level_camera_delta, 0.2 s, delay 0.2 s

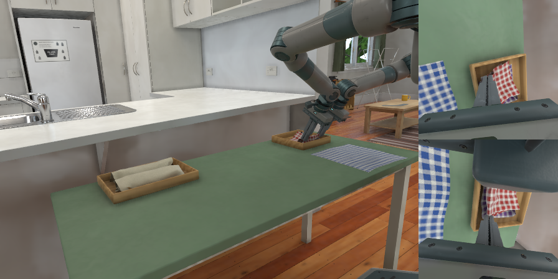R 551 363 1411, -25 88 39, -48 -47 75, 2. L 447 364 1344, -25 88 39, -48 -47 75, 2. Base. Camera 413, -1 25 97, 100 5 0

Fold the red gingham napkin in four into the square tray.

R502505497 L502504496500500500501 B500500500
